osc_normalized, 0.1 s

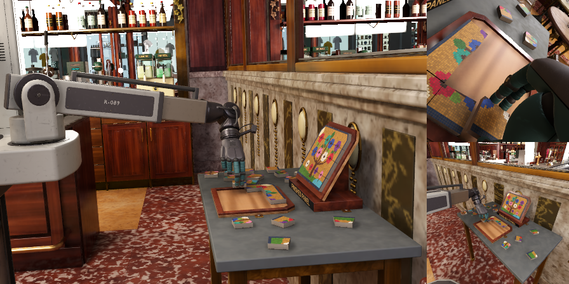R 629 89 47, 0 4 -100, -10 -99 -4, 41, tips 15 17 122, 23 73 123, 6 73 123, -8 29 64, -17 31 57. Base. Camera 319 -1303 410, 16 97 -16, 98 -17 -4

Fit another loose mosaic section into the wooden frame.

[-0.006, -0.010, -0.008, 0.025, -0.017, 0.000, 0.42, 0.000, 0.000, 0.000, 0.000, 0.000, 0.000, 0.000, 0.000, 0.000, 0.000, 0.000, 0.000, 0.000, 0.000, 0.000, 0.000, 0.000, 0.000]
